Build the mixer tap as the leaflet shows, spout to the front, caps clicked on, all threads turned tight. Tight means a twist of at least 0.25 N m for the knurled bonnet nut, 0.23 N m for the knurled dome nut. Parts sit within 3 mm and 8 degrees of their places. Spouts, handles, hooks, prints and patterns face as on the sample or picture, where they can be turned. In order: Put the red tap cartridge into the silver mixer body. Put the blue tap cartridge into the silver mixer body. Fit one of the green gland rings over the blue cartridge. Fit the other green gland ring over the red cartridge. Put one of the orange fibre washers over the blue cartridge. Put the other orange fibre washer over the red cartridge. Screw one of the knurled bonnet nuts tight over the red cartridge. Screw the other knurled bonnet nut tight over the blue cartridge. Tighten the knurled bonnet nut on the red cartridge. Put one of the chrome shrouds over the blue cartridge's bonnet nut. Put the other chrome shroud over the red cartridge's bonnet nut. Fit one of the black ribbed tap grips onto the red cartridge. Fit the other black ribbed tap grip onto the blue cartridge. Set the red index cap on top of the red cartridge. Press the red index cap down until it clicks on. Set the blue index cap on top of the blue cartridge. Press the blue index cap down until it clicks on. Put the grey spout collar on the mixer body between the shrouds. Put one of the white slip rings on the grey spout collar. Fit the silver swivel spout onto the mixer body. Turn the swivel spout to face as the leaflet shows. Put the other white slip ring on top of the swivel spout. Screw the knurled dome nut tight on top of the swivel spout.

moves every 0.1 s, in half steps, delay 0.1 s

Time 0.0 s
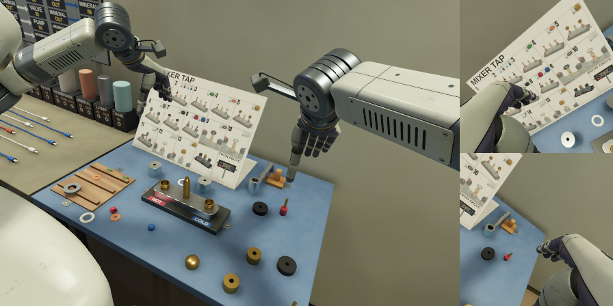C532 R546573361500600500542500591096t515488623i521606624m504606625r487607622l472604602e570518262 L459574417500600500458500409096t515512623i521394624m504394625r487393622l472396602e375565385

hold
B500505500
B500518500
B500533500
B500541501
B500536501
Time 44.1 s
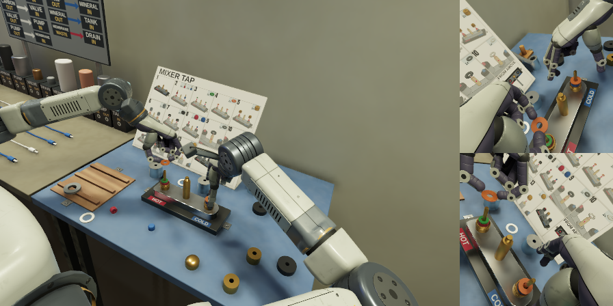C532 R503618384486599499491499600096t517489624i522602625m506599626r490540566l478539560e563590297 L469611400514594469409500458010t518471607i518437608m506455563r490458556l478459551e362591390

Rm501507500
Ri502503499
hold
R504498499t500506501i501493500m500493499 L500504500
R516498497500500498500t500511501i500488500m500488499 L498514500
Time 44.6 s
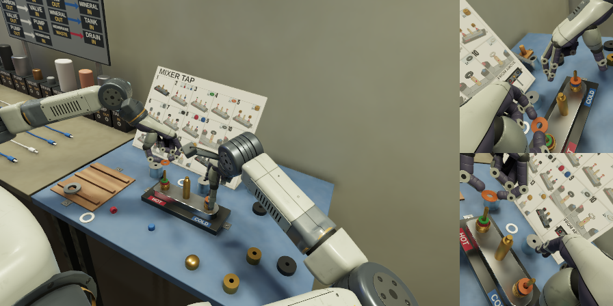C532 R503618384486599499491499600096t515489623i524603625m507605626r490540566l478539560e563590297 L469611400514594469409500458010t518471607i518437608m506455563r490458556l478459551e362591390

R531500493t500515501i500488500m500489500e511490480 L496528503
R553510479499496496500t500513500i500489500m500487500e520490454 L496532503
R566522458501492496500t500512500i500487500m500487500e526492428 L498532502
R565530430501490494500t500513500i500488500m500488500 L498528500
R553530408501490492500t500512500i500490500m500488500 L500526500
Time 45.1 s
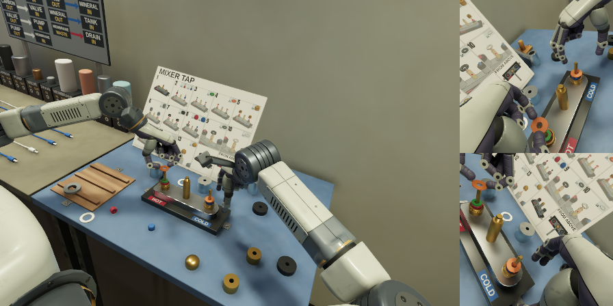C532 R515621377489599499487499599058t515510624i524581625m506584625r490540566l478539560e567588284 L468618401514594469409500458010t518471607i518437608m506455563r490458556l478459551e361594389

R534526393501490492500t500504500i500499500m500499500r500500499l501500499 L500528500
R519524387501490492500t500507499i500497499m500497499r500500497l501501498 L500536500
R508522385501490492500t500499500i500499500m500499500r500501500l500501500 L500538500
R504520386501490492500t500503500i500496500m500496500r500501500l500501500 L500534500
R499518391501490494500t500500501i500499501m500497501r500500502l500500501 L500522498
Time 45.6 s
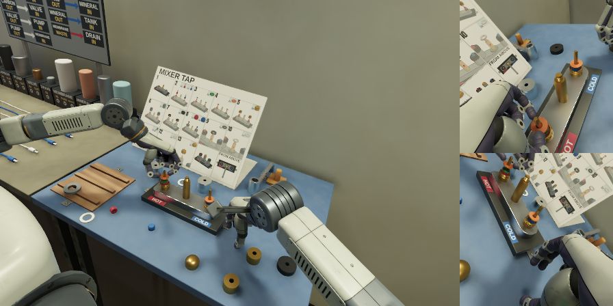C532 R521627350497600500479499598045t515517624i524576625m506578625r490541565l479540559e571583256 L468626401514594469409500458010t518471607i518437608m506455563r490458556l478459551e360597387

R495518399501490494500t500504500i500499500m500499500r500499500
R495518424t499500500r500499501 L500500500
R497516448500496498500m500499500
R500508476t500499500
R498504490
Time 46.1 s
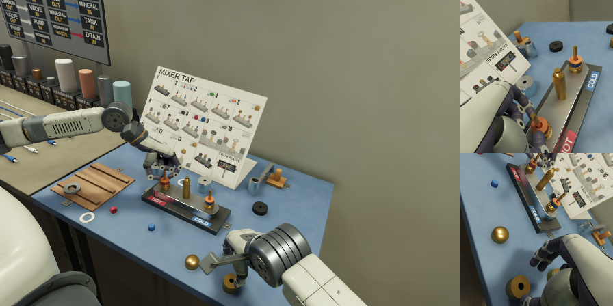C532 R520630333500600501474499597042t515518624i524575625m506576625r490540566l479539559e568575238 L468627401514594469409500458010t518471607i518437608m506455563r490458556l478459551e360598387

R500500500
hold
hold
hold
R500516500498500498500 L500498500t500496498i501505498
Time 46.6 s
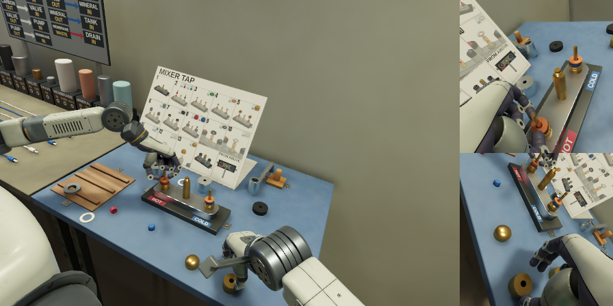C532 R520630333500600501474499597042t515518624i524575625m506575625r490540566l479539559e568575238 L468627401514594469409500458010t518471607i518437608m506455563r490458556l478459551e360598387

R500532502 Lt500499499i500502499
R500542500 L500498500t500501500i500499500
R500540500t500505500i500496500m500495500 L500496500t500504501i500496500
R500528500 L500480500t499506501i499493500m500500501
R500514500500502500500t500505500i500496500m500495500 L500464500t499505500i499493499m500501505r500502503l501502503
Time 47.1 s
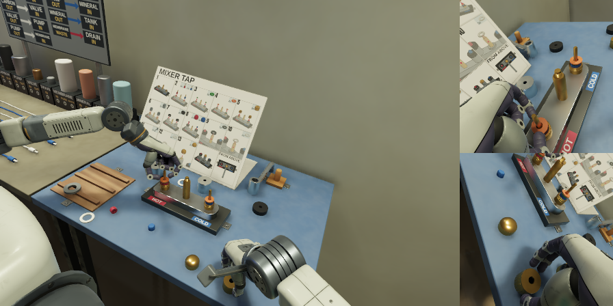C532 R520638333500600499474501597036t515521624i524572625m506572625r490540566l479539559e569578240 L468626401514594469409500458015t517474608i517433609m506455563r490458556l478459551e360597387

R500504500t500504500i500496500m500495500 L500454500m500501506r500502506l501502505
Rt500504500i500496500m500495500 L500456498t500501499i500499499m500500506r500501505l500501504e499476508
Rt500499500i500501500m500495500 L500470500t500500499m500500506r500500503l500500502
Rt500504499i500499500m500499499r500501499 L500486500m500500505r500500502l500500502
Rt501509498i500497499m500498498r500501498l500500498 Lr500500502
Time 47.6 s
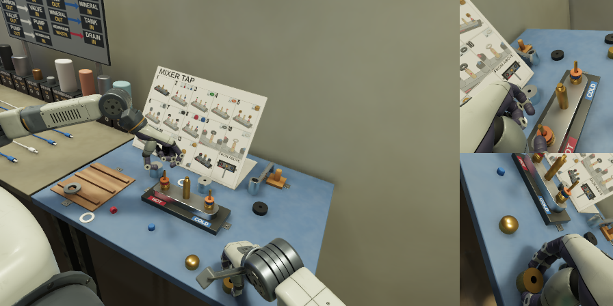C532 R520639333500600499475501597032t515522625i524571625m506567626r490540566l479539559e569578240 L468617401514594469409500458019t517477606i517430607m506456572r490460562l478460556e361593389

Rt501510498r500500497 Lm500500502r500500502
Rt500507498i499498499r500500497l501500497 Lr500500502l500500502
Ri499497500r500500497 Lt500500501i500499502m500500501
Rt500506499r500500497l501501498 Lt501505509i500492511m499499512
Rr500500497l500500498 Lt502518517i501479517m498491532r500500501
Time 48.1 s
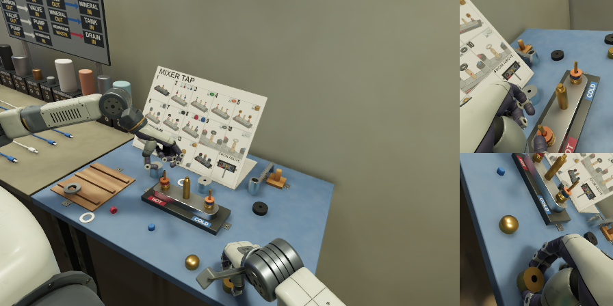C532 R520639333500600499475501597030t515525624i524570625m506569625r490540562l479540556e569578240 L468617401514594469409500458021t517478609i517427611m506457577r490460564l478461559e361593389

Rr500500497l500500498 Lt499529516i504470514m499463547r500500501
Lt500529507i506475505m501441537r500500501l501500501
Ri500497499r500501498l500501498 Lt498517500i506488499m502454518r500500501
Lt498508498i504496499m502472502
Lm500488500
